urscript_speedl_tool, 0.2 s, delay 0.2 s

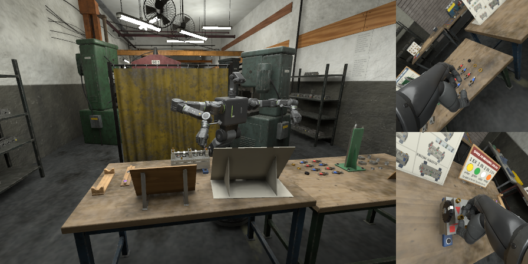R 39 451 1257, 0 100 -1, -37 -1 -93, 2, tips 17 34 107, 19 57 108, 7 45 70, -10 41 62, -22 41 56. L 839 386 1626, -1 100 -7, 11 7 99, 12, tips 17 -28 107, 18 -66 108, 6 -43 74, -10 -40 66, -22 -39 60. Base. Camera 590, 0 26 97, 100 1 0

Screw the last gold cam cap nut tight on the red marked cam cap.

speedl(in_tool([0.000, 0.000, 0.000, 0.00, 0.00, 0.00]), a=5) # right
rq_move(236) # right
set_thumb([-0.002, -0.009, 0.000]) # right
set_index([0.007, 0.012, -0.005]) # right
set_middle([0.000, 0.000, 0.000]) # right
set_ring([0.000, 0.000, 0.000]) # right
set_little([0.000, 0.000, 0.000]) # right
speedl(in_tool([-0.002, -0.001, 0.001, 0.00, 0.00, 0.00]), a=5) # left
rq_move(222) # left
set_thumb([0.000, 0.000, 0.000]) # left
set_index([0.000, 0.000, 0.000]) # left
set_middle([0.000, 0.000, 0.000]) # left
set_ring([0.000, 0.000, 0.000]) # left
set_little([0.000, 0.000, 0.000]) # left
set_base([0.000, 0.000, 0.00])
